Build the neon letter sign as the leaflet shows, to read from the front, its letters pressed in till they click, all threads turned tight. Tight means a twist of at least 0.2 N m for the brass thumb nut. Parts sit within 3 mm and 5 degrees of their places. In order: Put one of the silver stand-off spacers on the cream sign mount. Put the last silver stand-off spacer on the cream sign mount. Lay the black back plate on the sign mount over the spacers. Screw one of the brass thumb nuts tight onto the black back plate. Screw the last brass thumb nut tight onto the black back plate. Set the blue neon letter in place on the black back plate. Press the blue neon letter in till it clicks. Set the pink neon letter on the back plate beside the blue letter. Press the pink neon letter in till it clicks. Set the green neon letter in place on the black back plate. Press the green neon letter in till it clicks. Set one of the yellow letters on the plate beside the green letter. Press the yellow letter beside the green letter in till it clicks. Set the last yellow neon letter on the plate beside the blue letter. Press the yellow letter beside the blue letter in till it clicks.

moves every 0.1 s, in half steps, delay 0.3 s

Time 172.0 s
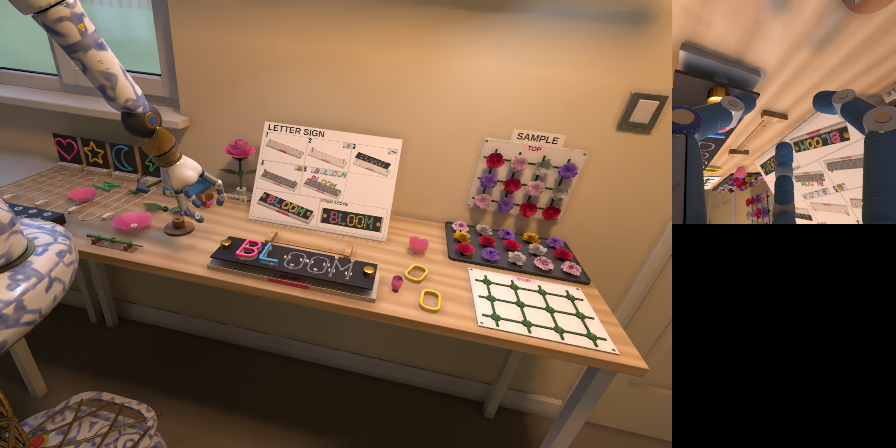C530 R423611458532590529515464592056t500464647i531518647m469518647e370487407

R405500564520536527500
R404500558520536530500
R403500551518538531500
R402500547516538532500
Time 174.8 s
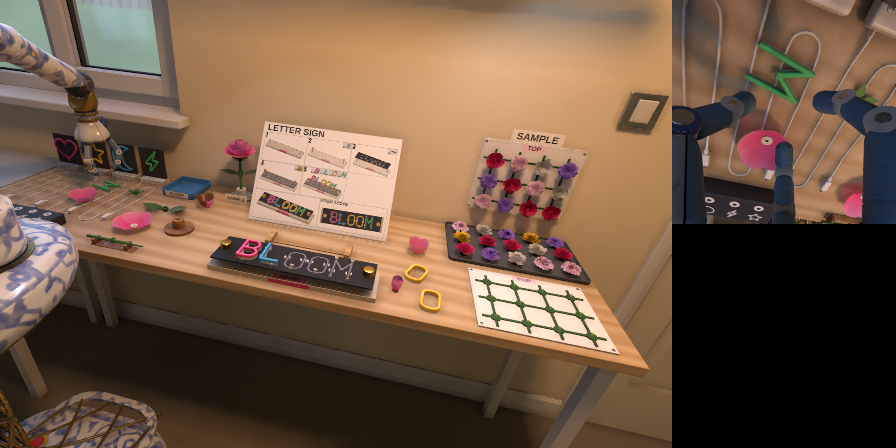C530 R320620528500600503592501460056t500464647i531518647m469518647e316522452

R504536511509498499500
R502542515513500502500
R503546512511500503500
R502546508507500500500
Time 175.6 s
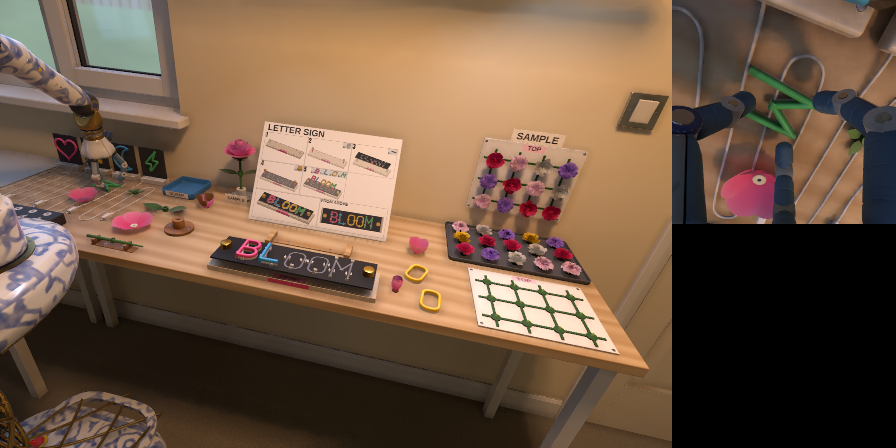C530 R321634531499599512592505461056t500464647i531518647m469518647e316527455

hold
Rt500503500i498499500m502499500
Rt500505500i496498500m504498500
Rt500505500i496498500
Rt500505500i499500500m500501500
Rt500505500i500501500m500501500
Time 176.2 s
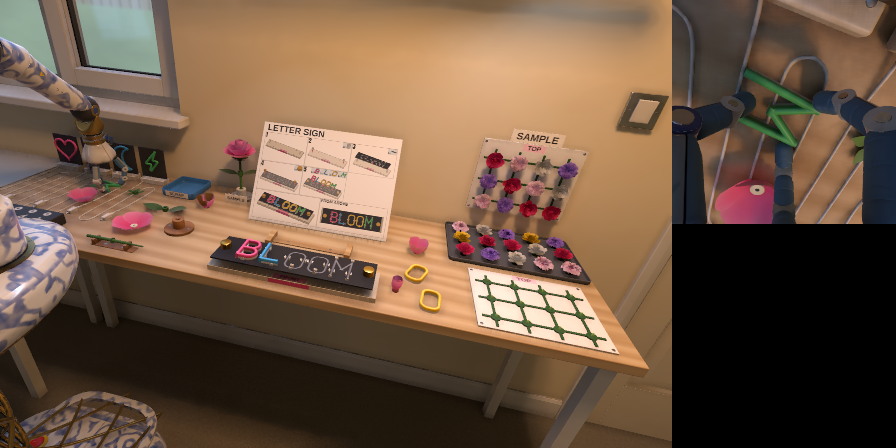C530 R321636531499599512592506461055t500465647i531518647m469517646e316528456

Rt500505500
Rt500505500
Rt500505500
Rt500505500
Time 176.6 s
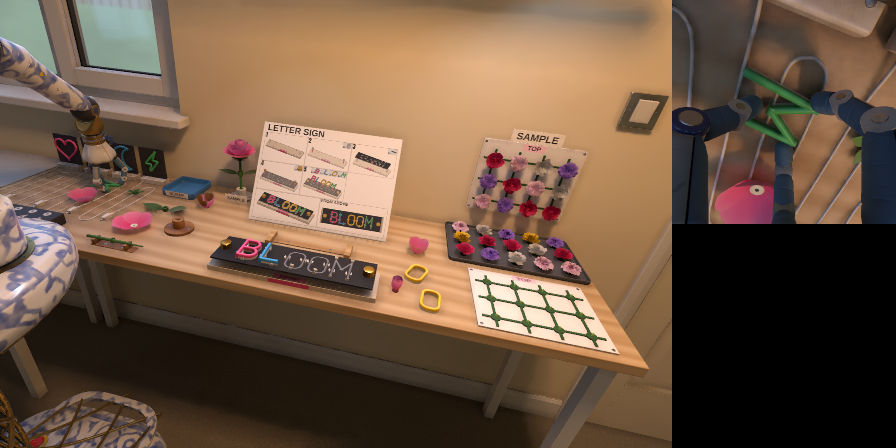C530 R321636531499599512592506461049t500471647i530517647m471517647e316528456

Rt500505500
Rt500502499i496497499m503498499
Rt500505497i490494497m509495497
Rt500509495i485491494m514492495
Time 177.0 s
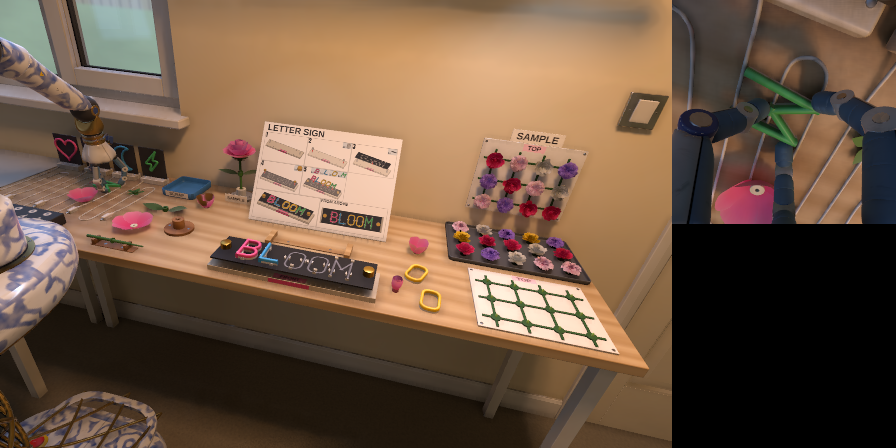C530 R321636531499599512592506461045t500478647i530518647m471517646e316528456

Ri485491495m514492496
Ri486493495
Rm514493496
Rt500505498i491498498m509496497
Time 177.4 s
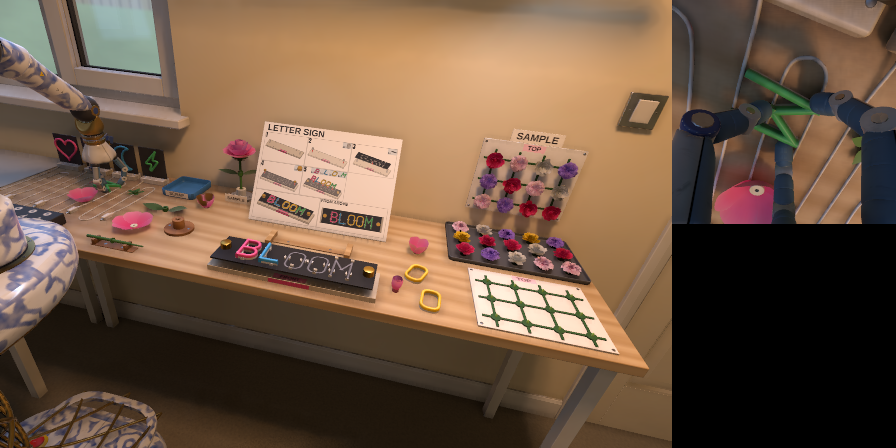C530 R321636531499599512592506461041t500480646i529516646m472516646e316528456

Ri491497498m510496497
Ri491498498
R500498500t500506498i489496497m512494496
R500484500t500508497i487496496m513493495
R500466500501498502500t500506498i489497497m512494496
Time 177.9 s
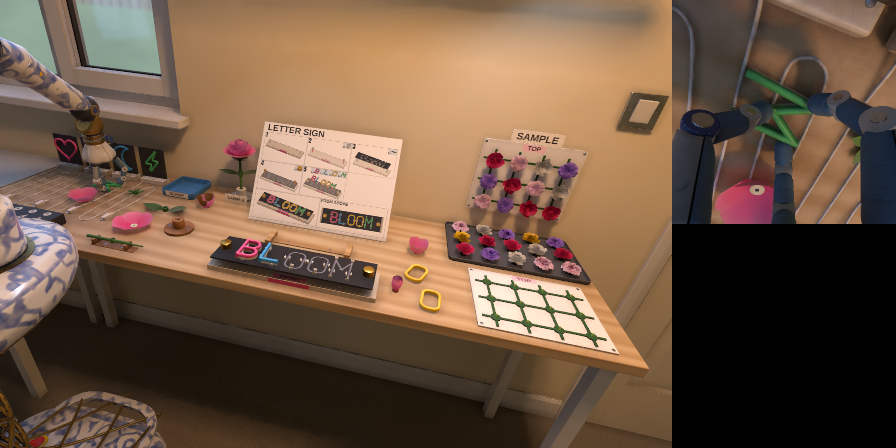C530 R321636531499599512592506461039t500480645i528515646m472516646e316528456

R503446498507492500500t500503499i492496498m508496498
R509438495513486499500m508498498
R516434488526480501500
R526438481538478501500
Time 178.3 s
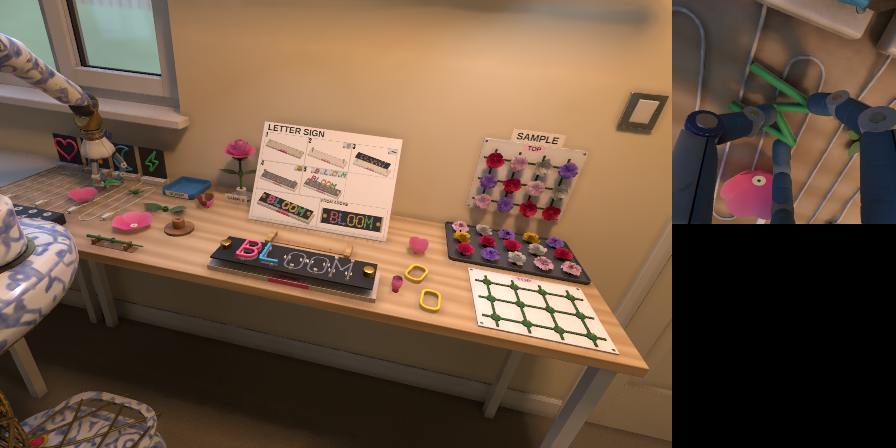C530 R321631531498599514592507462034t500485644i528515646m473512645e316526455

R539448471542474497500i490497497m508499498
R549458465541472490500
R558466460529472483500t500501499i489497496m509499497
R567474457517468477500t500502499i487496496m511498497
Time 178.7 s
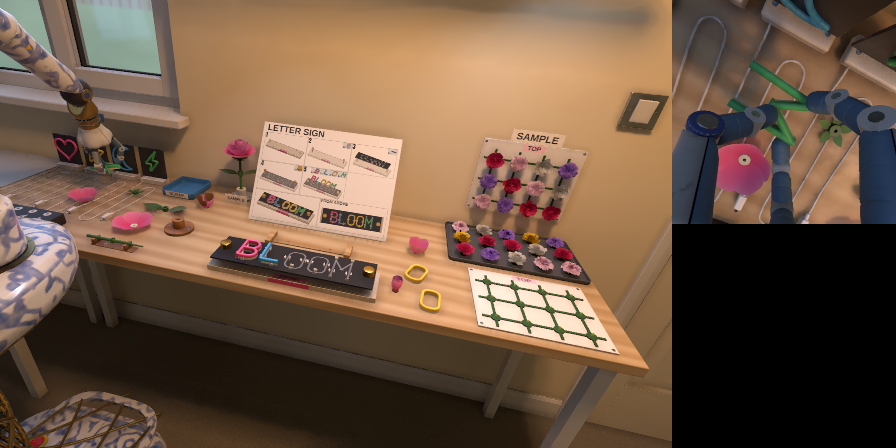C530 R325617529494594535597513479033t500486644i528513646m474511645e322510445

R574486453506464471500t500503498i486495495m511497496
R581492449499462466500t500502499
R583494448496460465500
R581496449493460465500i487496495
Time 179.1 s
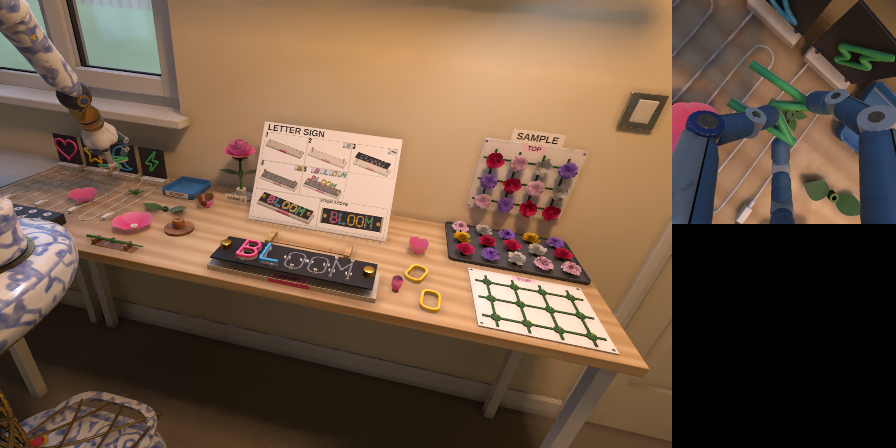C530 R338610520496586551600501505032t500487643i528513646m474511645e339496435

R585496447493460465500
R582496446492462463500
R585496447491464464500
R581496449489468465500
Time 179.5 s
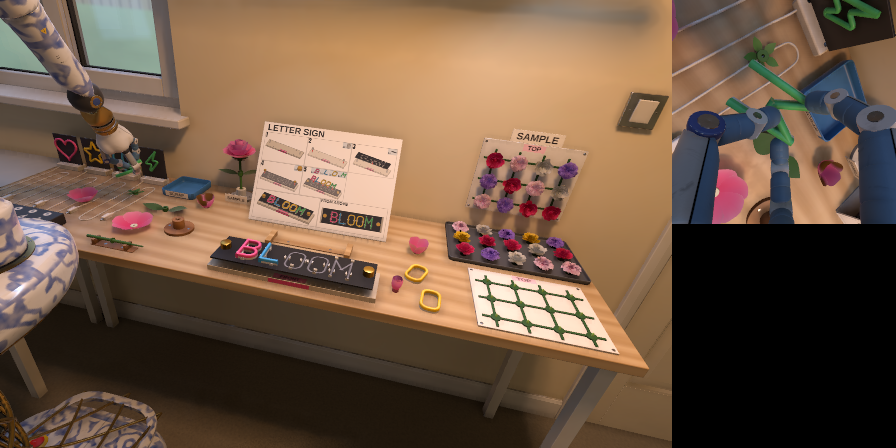C530 R356609509503587549591477535031t500488642i528512646m474510645e348492427

R578496451490474471500
R567496457491478480500
R553498467493484488500
R536498479498490492500
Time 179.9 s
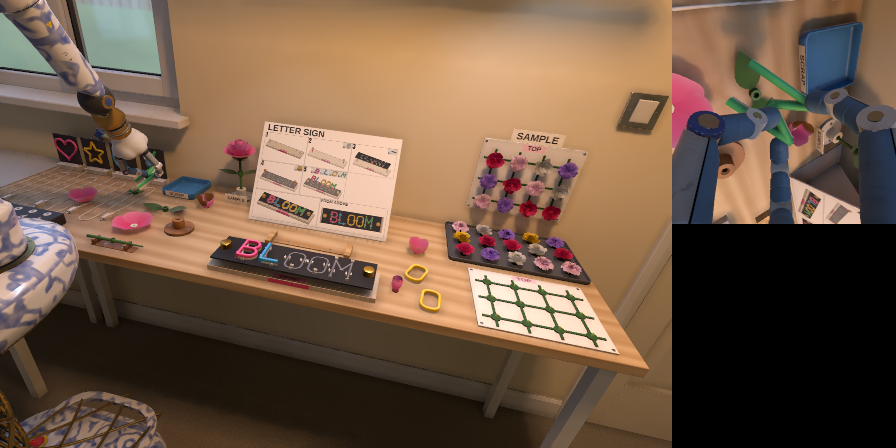C530 R374608497513588546570458559031t500488642i528512646m474510645e352489421

R519500489
R505500497499500498500
R500500500
hold
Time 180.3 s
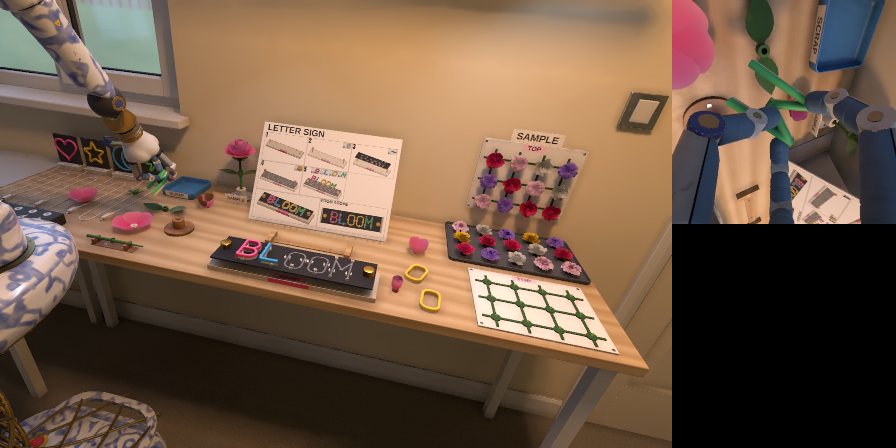C530 R385607491516588545559455567031t500488642i528512646m474510645e358487416

hold
B499497500
B498493500
B497488500
B496483500
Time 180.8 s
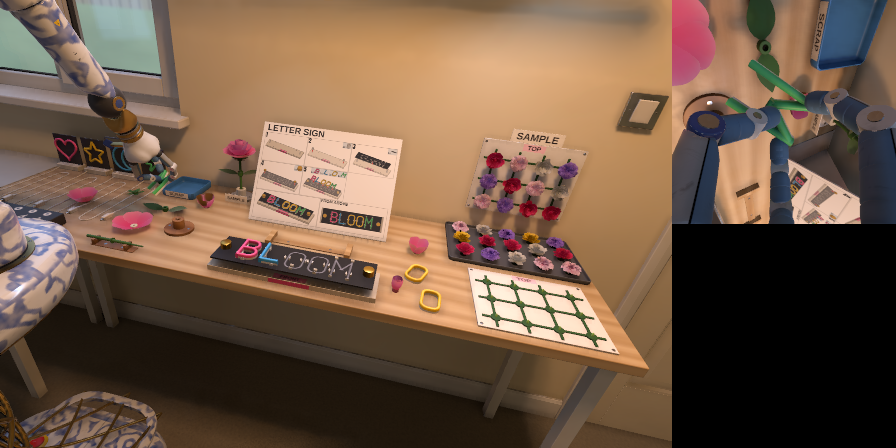C530 R385608491516588545559455567031t500488642i528512646m474510645e358487416

B495478500
B493473501
B492469501
B491465500
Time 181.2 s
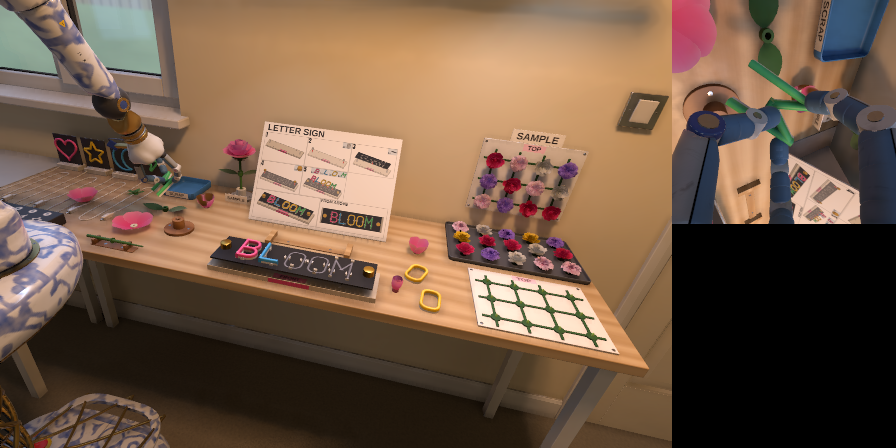C530 R388608489516588545559455567031t500488642i528512646m474510645e362487414

B490461500
B489458501
B489455501
B488453500
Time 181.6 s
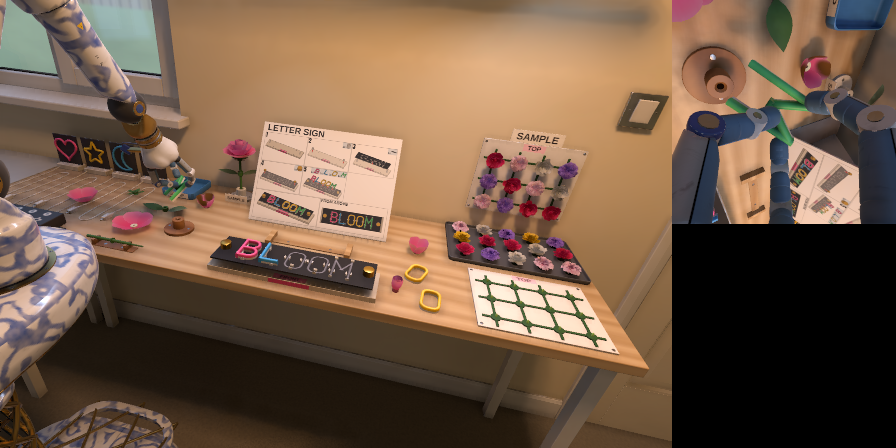C530 R401608483516588545559455567031t500488642i528512646m474510645e374487408

B488450500
B487449501
B487448501
B487447501
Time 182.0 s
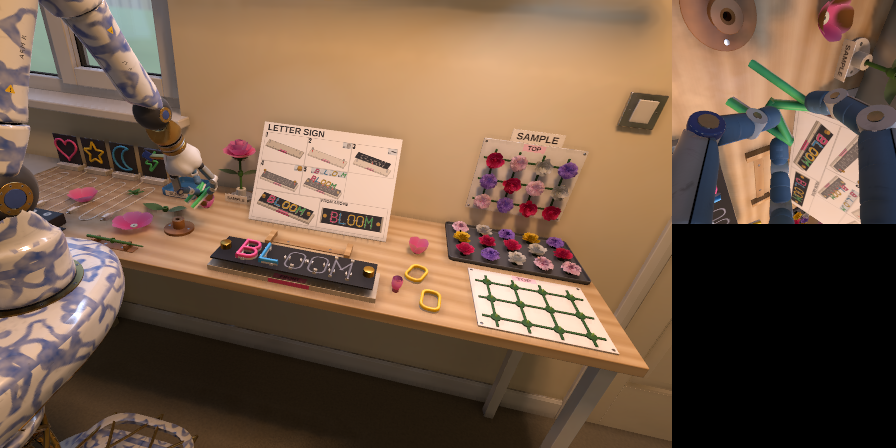C530 R416608475516588545559455567031t500488642i528512646m474510645e392487399

B487446501
B487447501
B487448500
B487450500
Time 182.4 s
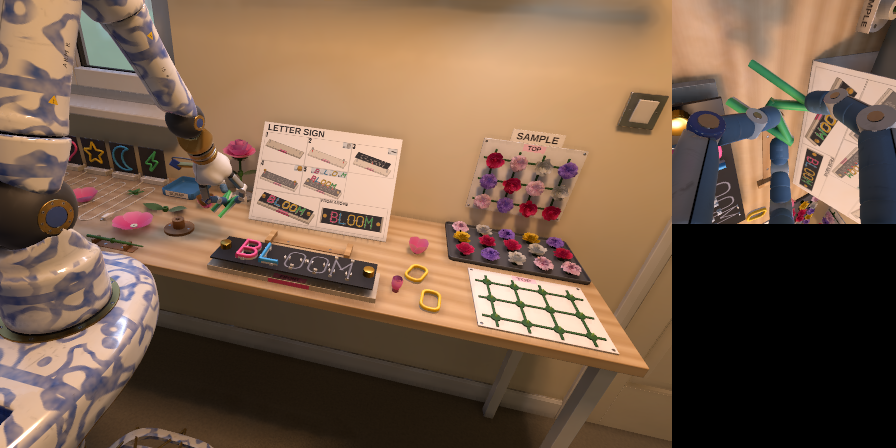C530 R437608465516588545559455567031t500488642i528512646m474510645e413487389

B487451501
B488453501
B489456501
B490460500
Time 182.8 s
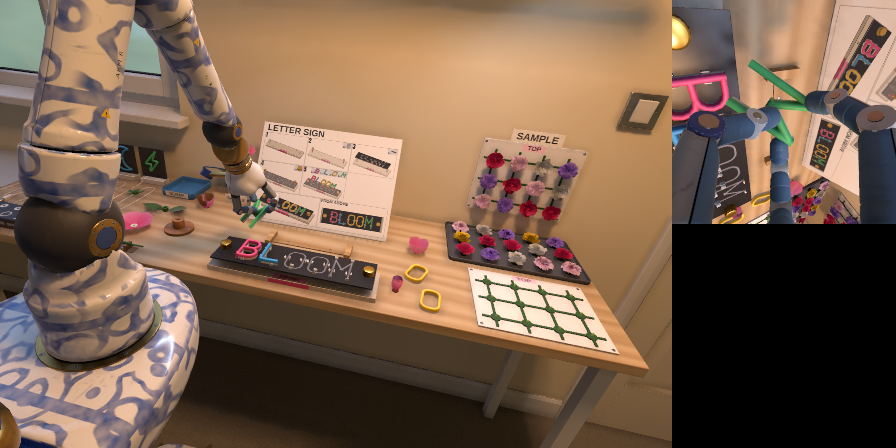C530 R461608453516588545558455568031t500488642i528512646m474510645e434487379

B491463500
B492466501
B493471501
B494475500
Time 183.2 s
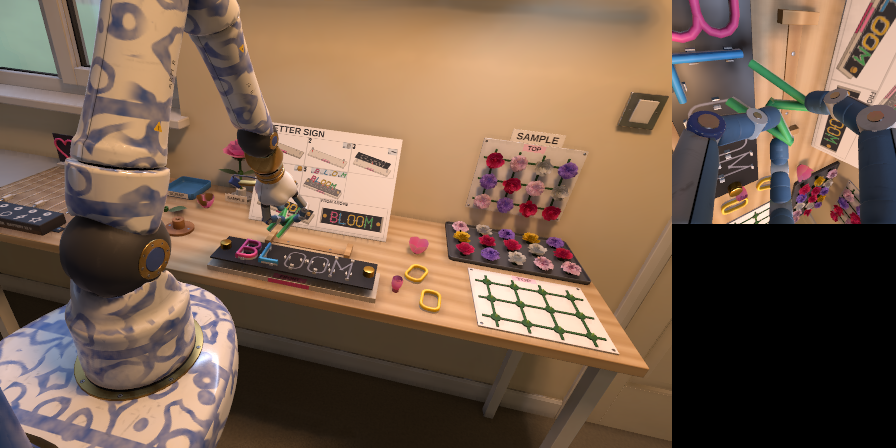C530 R477608445516588545558455568031t500488642i528512646m474510645e452487370

B495480500
B496485500
B497490500
B498495500
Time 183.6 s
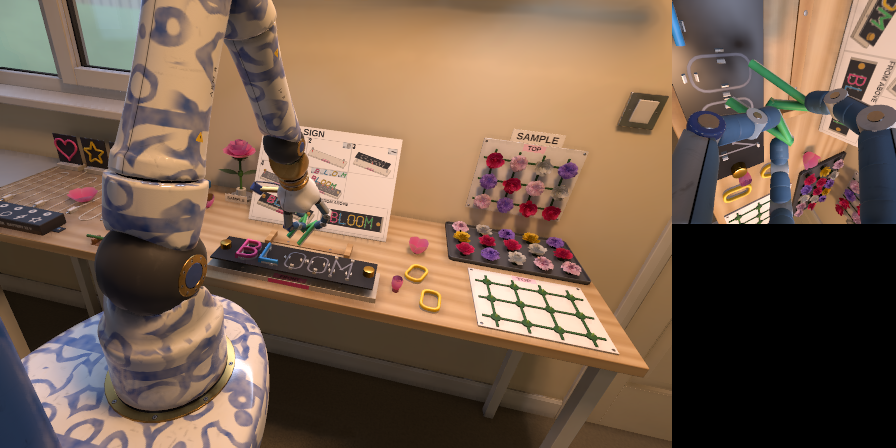C530 R491608439516588545558455568031t500488642i528512646m474510645e464487364

hold
hold
hold
hold
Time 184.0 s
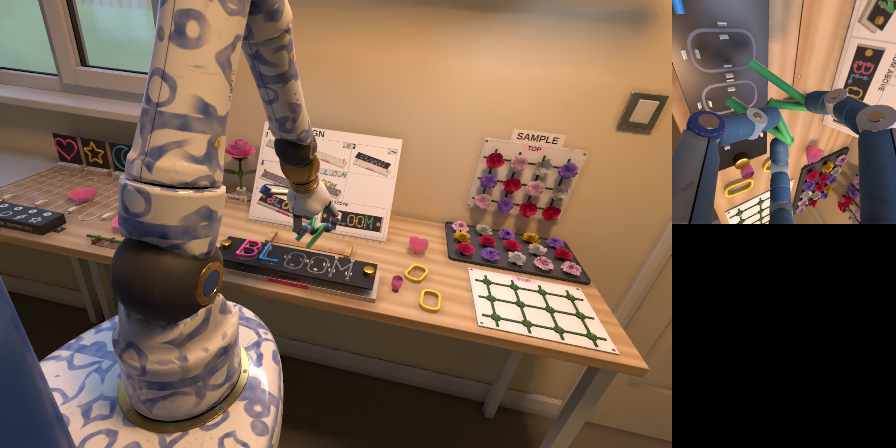C530 R495608436516588545558455568031t500488642i528512646m474510645e469487362

R511504496496494500500
R523510492488488500500
R534512490478484506500
R536512491467478511500
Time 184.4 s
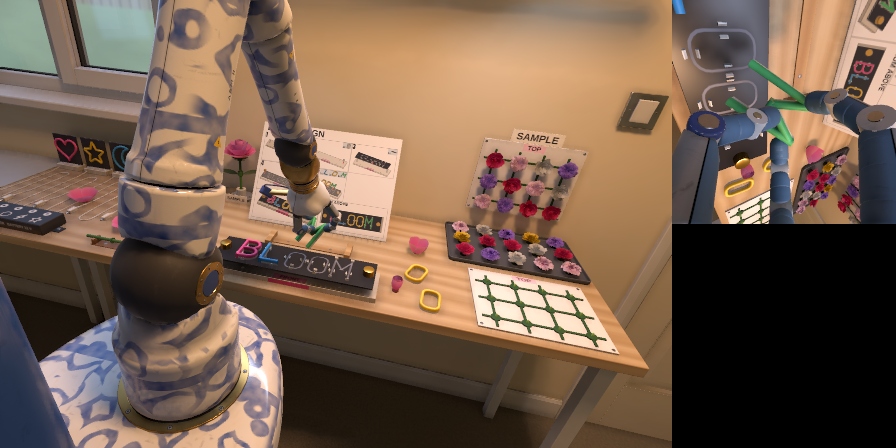C530 R495608436516588545558455568031t500488642i528512646m474510645e469487362

R538514490459474516500
R538516490454470521500
R539518492456470524500
R539518492461472524500
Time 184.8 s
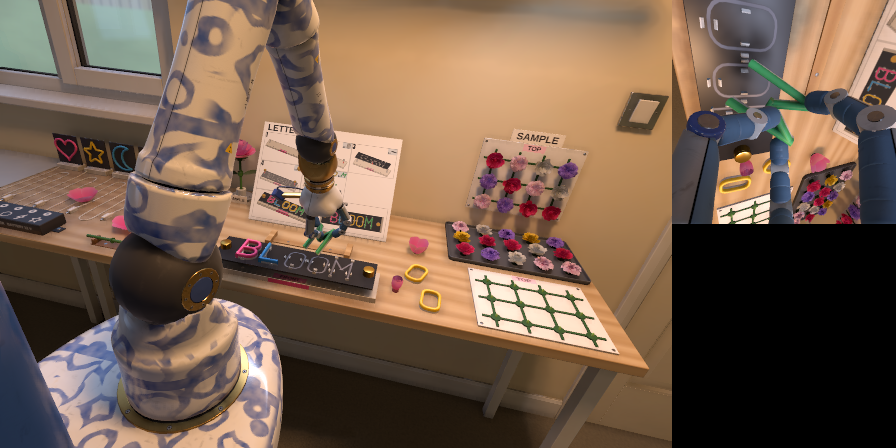C530 R501610434507595532550469581031t500488642i528512646m474510645e478490363

R537518488470474519500
R533520489480478513500
R520528491491488508500
R507532496497496502500
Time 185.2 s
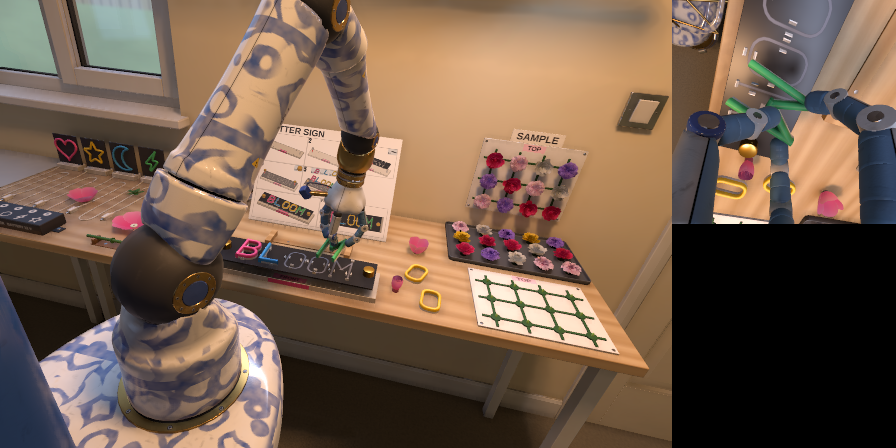C530 R509614431487599500533504594031t500488642i528512646m474510645e492500373

R502520499
R500506500
hold
hold
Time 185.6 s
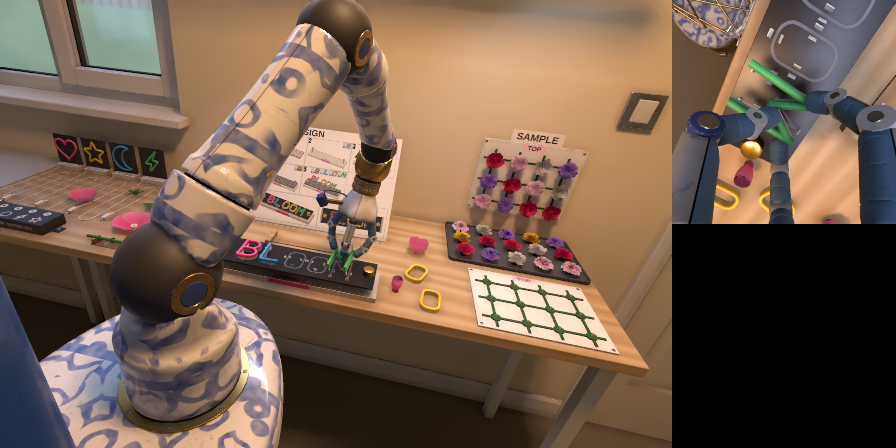C530 R513619429481598489522515596031t500488642i528512646m474510645e499507378

R501498502498496505500
R504498503496492509500
R505500504497492511500
R503500505496492514500
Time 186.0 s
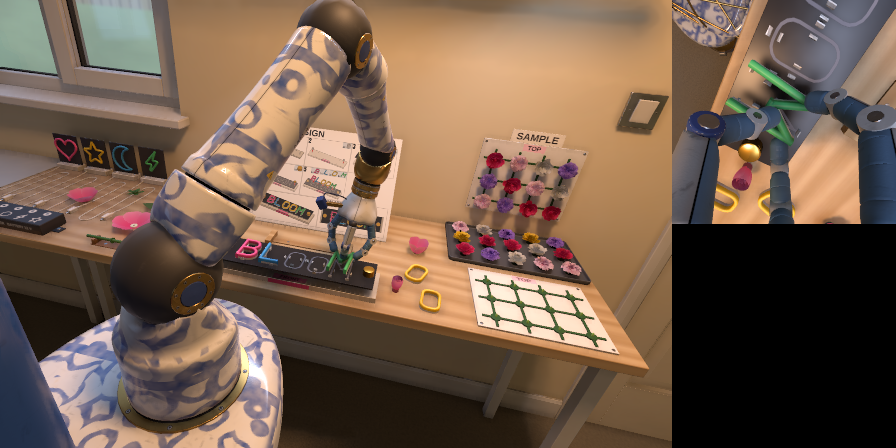C530 R513620429481597489521515596031t500488642i528512646m474510645e499508379

R505498504495492512500
R505500504496492509500
hold
hold
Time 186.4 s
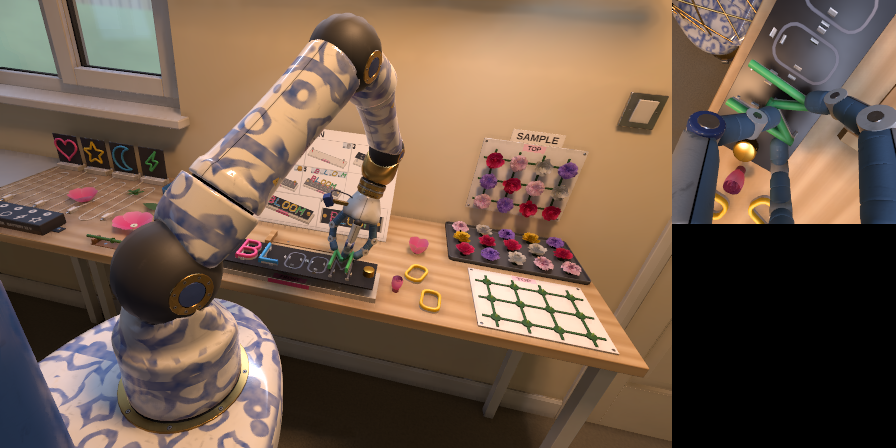C530 R514620430474595485515519597031t500488642i528512646m474510645e503512380

hold
R500510500
R500522500
R501524502
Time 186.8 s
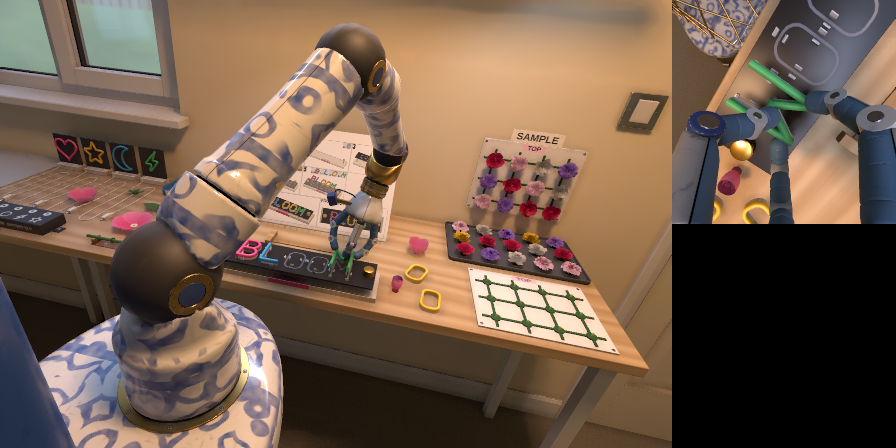C530 R514620431471594482510522597031t500488642i528512646m474510645e505514381

R500520500
R500512500
R500504500502500499500
hold
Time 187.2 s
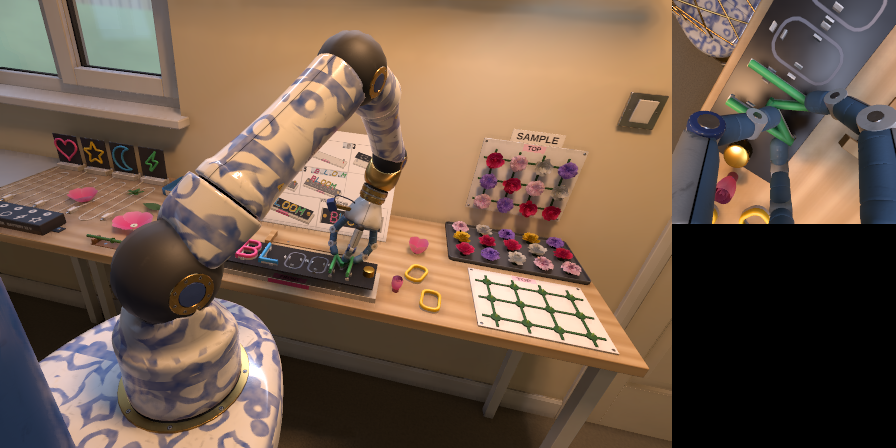C530 R514624431471594482511522597031t500488642i528512646m474510645e505516382

hold
Rm510498497
Rt500494502i491499497m506500499
Rt500482504i499503500m498505501
Rt500475505i505507501m493508502
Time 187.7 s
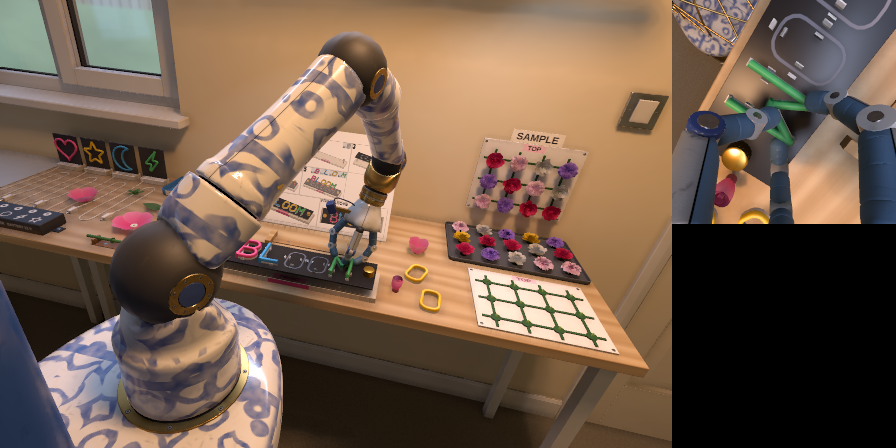C530 R514625431471594483511521597031t500488642i528512646m474509645e506517383

Rt500477503i506508501m492509502
Rt500488500i506507500m491510502
Rt500496500i503502500m490511502
Rm490512503
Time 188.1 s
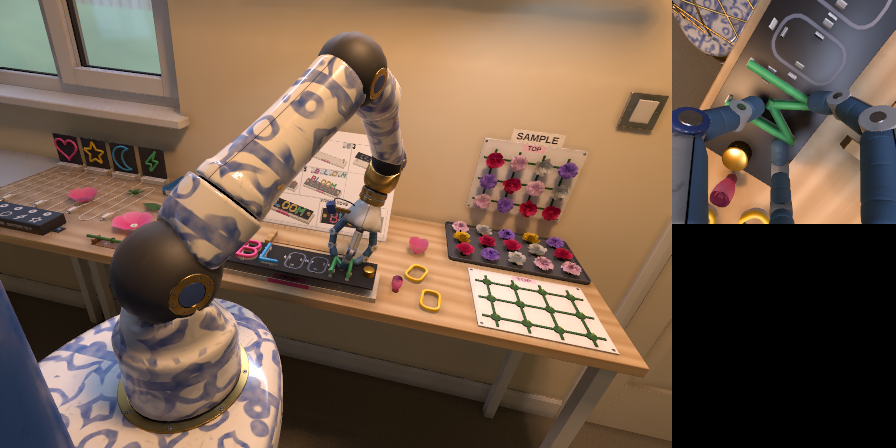C530 R515625431471594483511521597043t500472646i529514646m473510645e506517383

Ri500499500m489513503
R501498502m489513503
R501492502m488513503
R500490500m488511502
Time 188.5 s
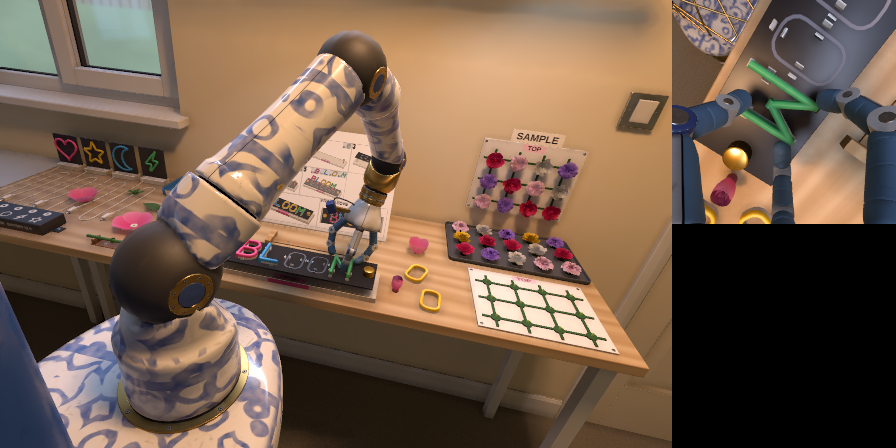C530 R514625431471594483511521597058t500461647i534520647m471515645e505516382

R500490500500498500500
R501494497507498492500m494503501
R502496495513496481500m500498500
R502496492516496475500m506493499
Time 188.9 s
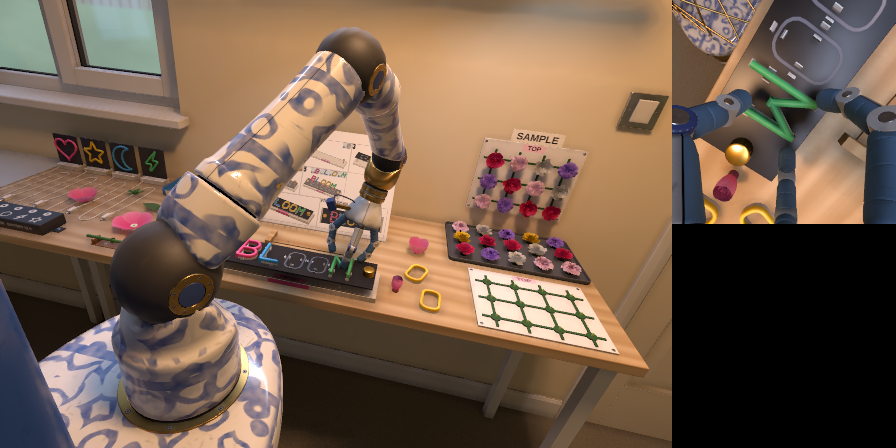C530 R515623431471594483511521597067t500461647i534519647m462526647e505515382

R505498493515496473500m507492499
R505500493515496473500m506494499
R503500494514496476500
R501504497508498486500
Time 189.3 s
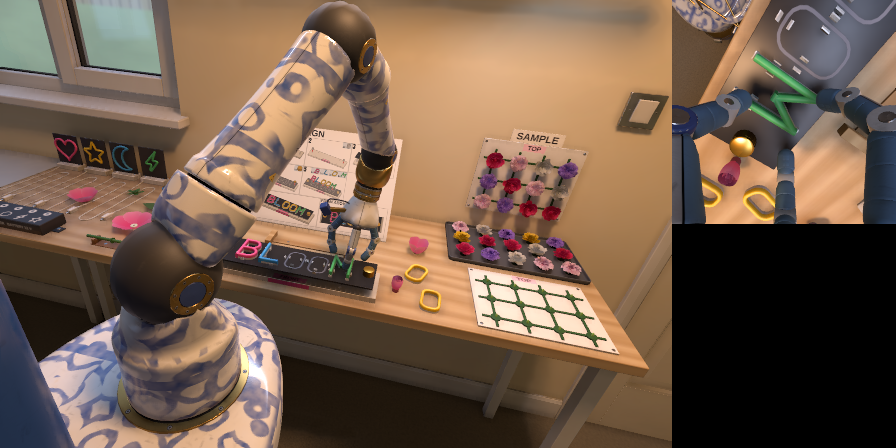C530 R515623430483598490510512599068t500461647i534519647m460525647e500509379

R502510499
R502510499
R500510500i499500500
R500514500
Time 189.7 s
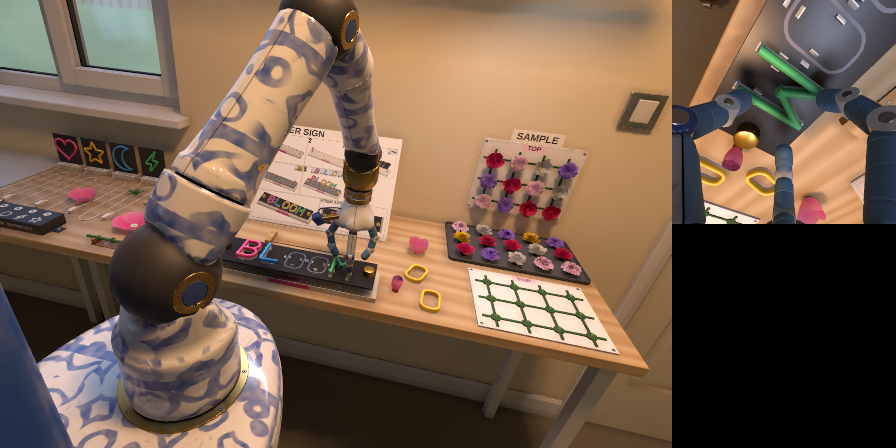C530 R516623429499600499509501600062t500461647i534519647m466520647e494503376

R500518500
R500520500t500501500i499500501
R500524500m501499500
R500528500t500502500i498499501m503498500
R500530500501500497500
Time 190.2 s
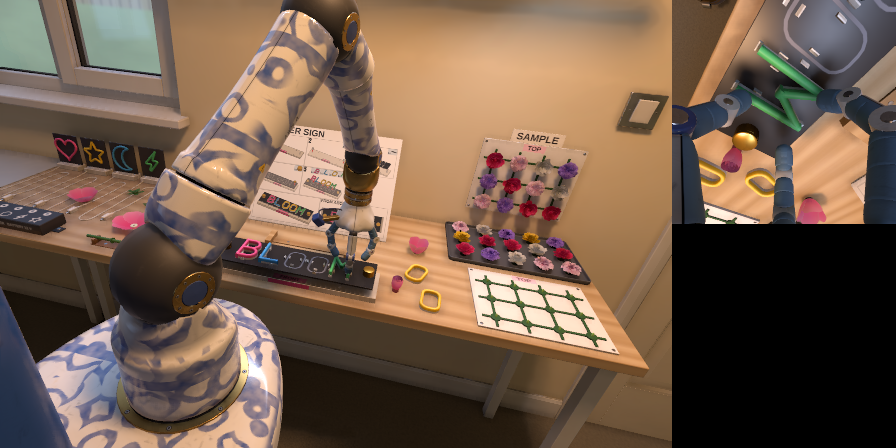C530 R517624429499600499509501600062t500461646i534519646m466520647e495504377

hold
hold
R502516499
R502502499t500501501i499499502m499501500
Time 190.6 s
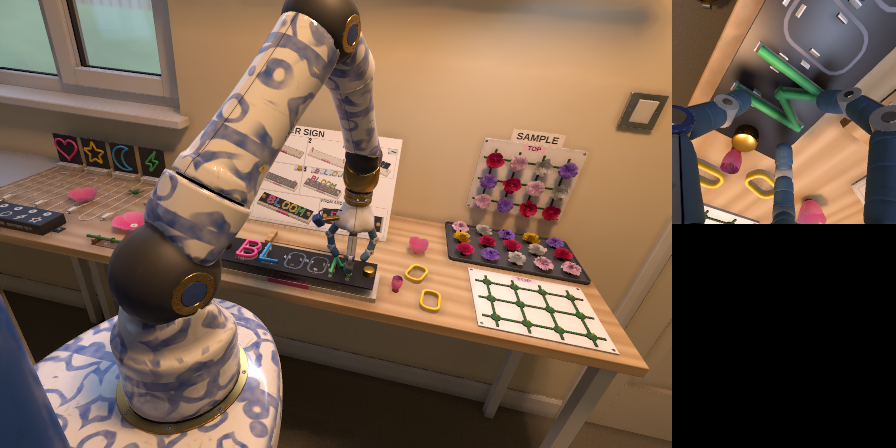C530 R517624429499600499508501600061t500461646i534520645m468518647e495504377

R500488500t500499501i501500501m497502500
R500478500t500498501i502501501m496503500
R500482500t500498500
R500494500m498501500
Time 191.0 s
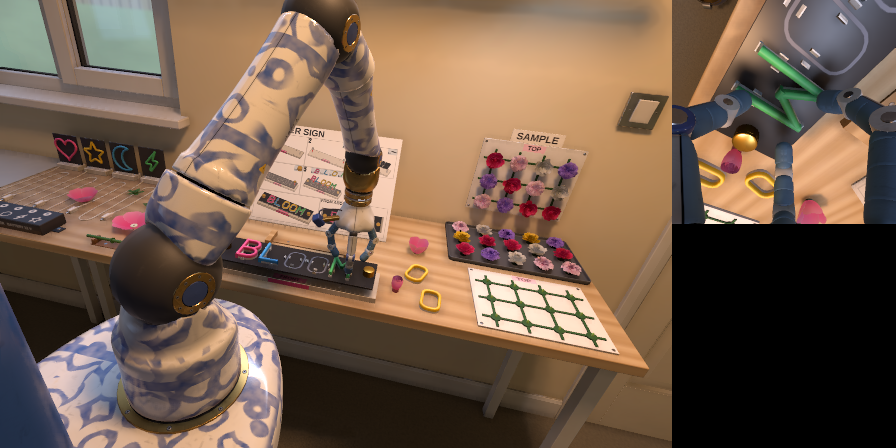C530 R517624429498600499508501600060t500461646i534520645m469518647e495504377

hold
hold
R502488499500508500500t500503500i497498500m502499500
R503476498502518499500t500508500i492496500m507496500
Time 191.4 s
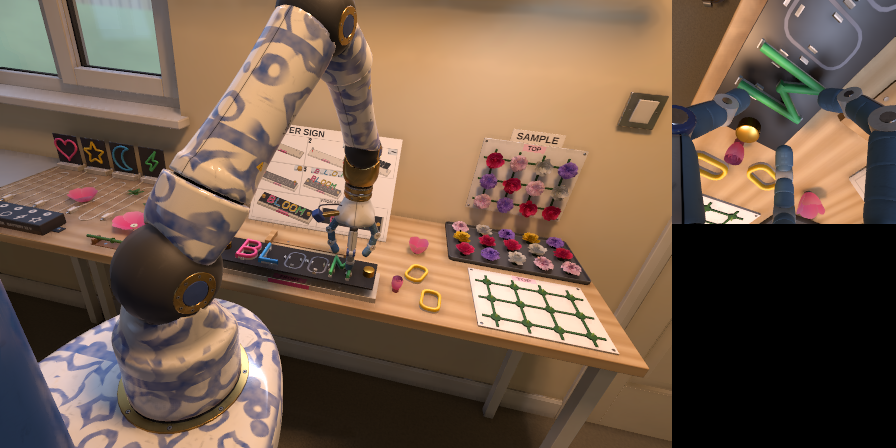C530 R517621429499600499509501600065t500459647i535520647m465520647e493502375

R511470491507534496500t500512500i489494500m510494500
R520470486513550495500t500512500i489494500m510494500
R530476483521562493500t500512500i489494500m510494500
R534482479529568491500t500505500i496497500m505497500
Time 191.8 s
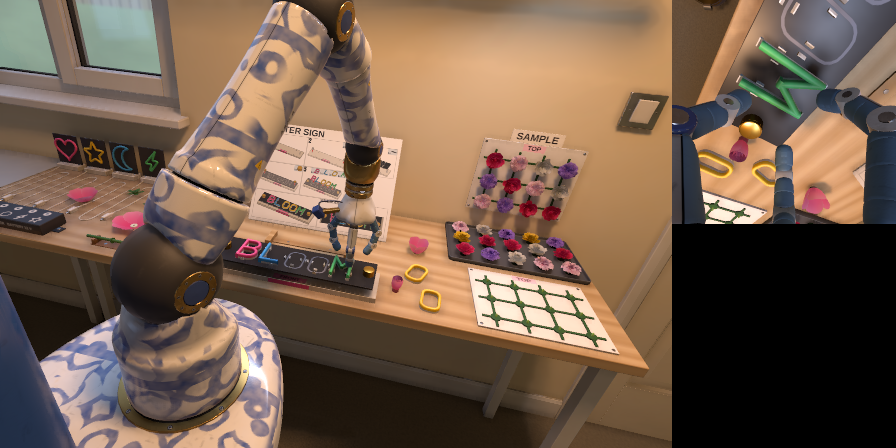C530 R517619429500600500513501599063t500461647i534520647m466520647e492500374

R534488479532570491500t500504499i494496498m506497498
R532490480533570493500t500502500i498498500m502499500
R532494480535572497500t500501500i498499500m501499500
R532496480537572500500t500504499i495497498m505497498
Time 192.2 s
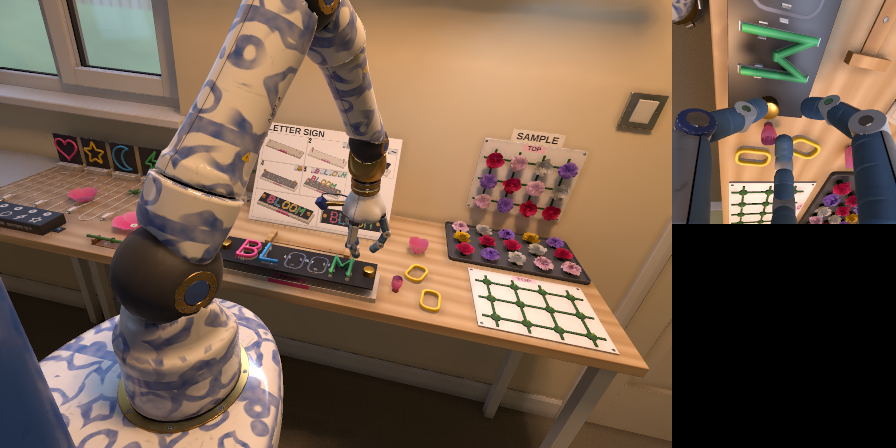C530 R523613426508599513555484582032t500476647i521512647m478512647e487494368

R534498479534572504500t500501500i498499500m501499500
R532498480534572508500t500501500i498499500m501499500
R532500480531574515500t500504499i494497498m505497499
R537500479528576521500t500499500i500501500m499501500
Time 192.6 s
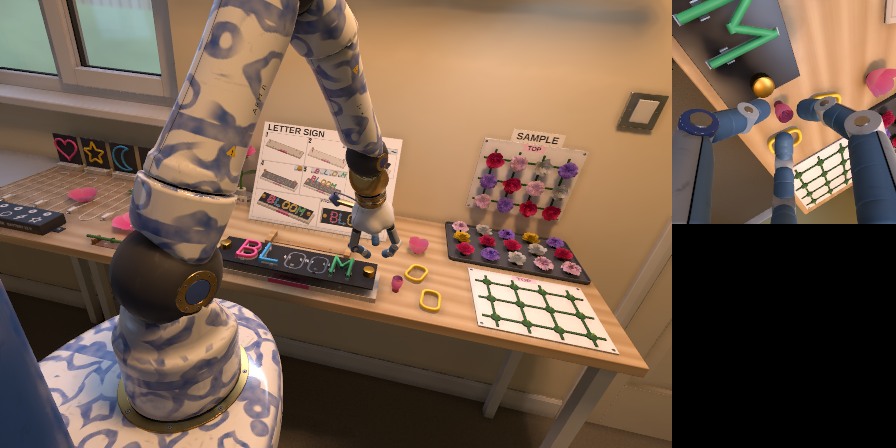C530 R531612422523593530588467535026t500479646i518510646m481511646e483491363

R536500482524576526500t500503499i496498498m504498498
R536500482518574531500t500499501i504502501m499501501
R534500483511574535500t500502499i498498499m503498499
R535500485506572536500t500505498i493496497m507496497
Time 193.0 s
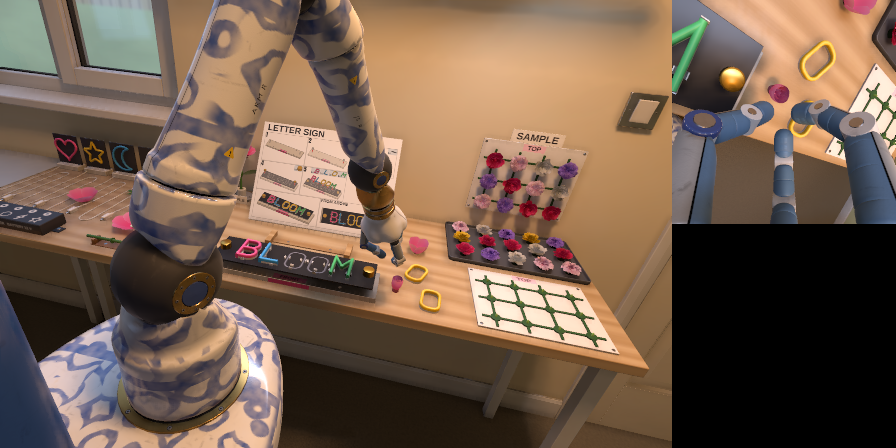C530 R538611418532588535594476474019t500481646i513508645m485509645e485491361

R535500485499572535500t500508496i489494495m511494495e494524554
R537502484495570535500i492496496m508496496e504532555
R537504484492570534500t500495503i509505504m493504504
R537504484491570533500
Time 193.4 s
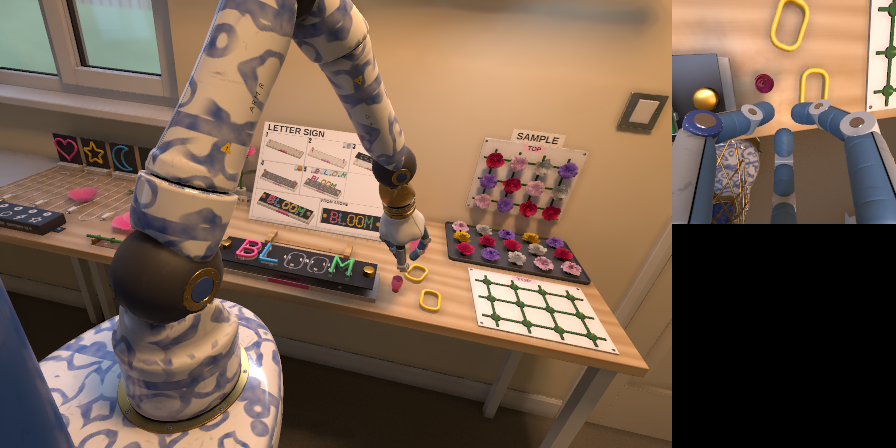C530 R546612414527593526567501426015t500483645i512507644m487508644e483493368

R540506482488570527500
R540510482486566524500
R532516484489558518500
R524522486494546510500
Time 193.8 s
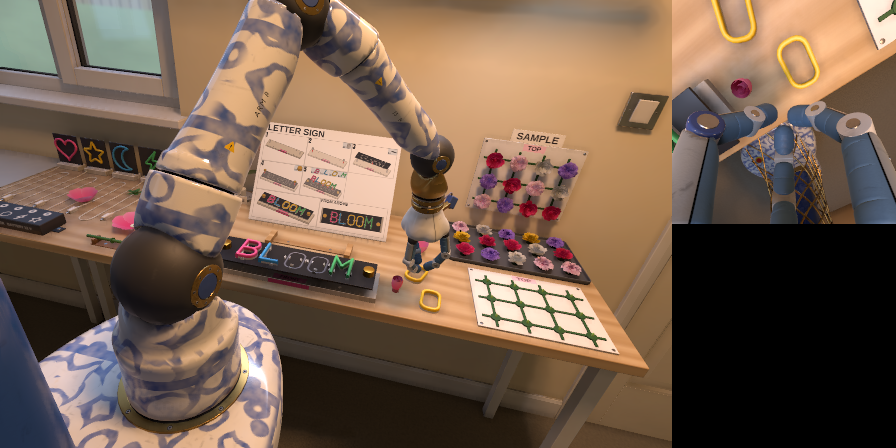C530 R554612410512599510518508402015t500483646i513508645m487508645e486501379

R516528491497528504500
R506532499
R500522500500502500500
hold
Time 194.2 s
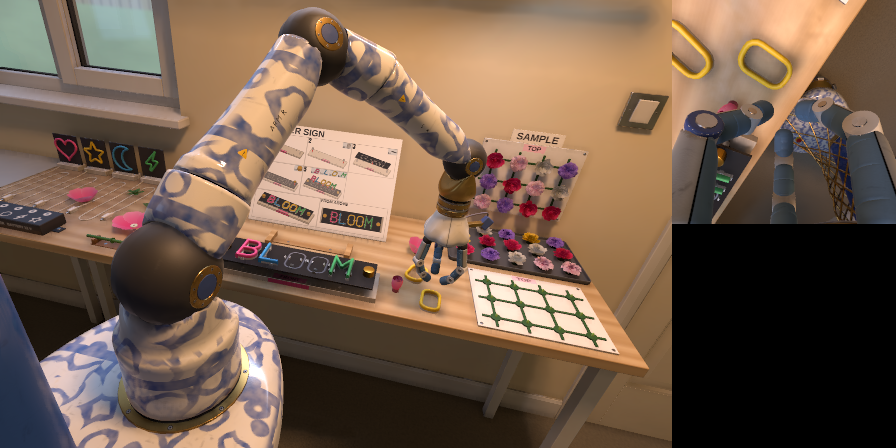C530 R561615406500600499474499403022t500481647i517510646m484509646e493512388

hold
hold
R500512500
R500526500
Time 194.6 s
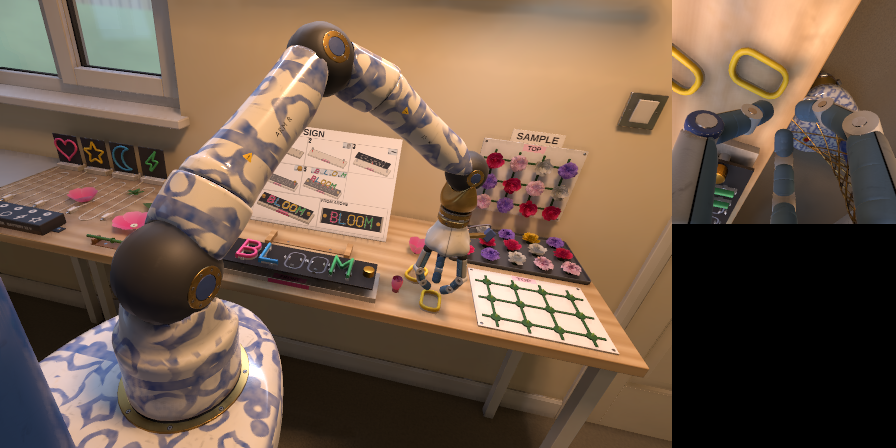C530 R562620405499600499469499405022t500481647i517510646m484509646e495515389

R499540498
R498548497502500499500
R499552498
R500548500
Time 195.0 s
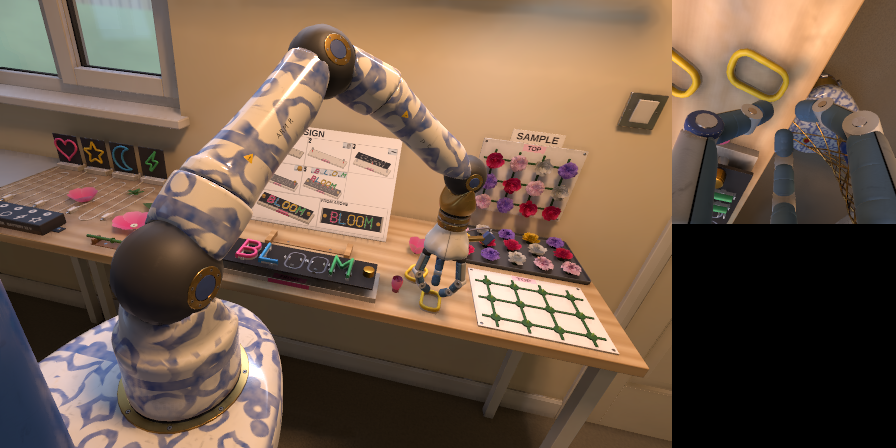C530 R561622405499600499469499405022t500481647i517510646m484509646e495516390

R500536500
R500524500
R500512500
hold
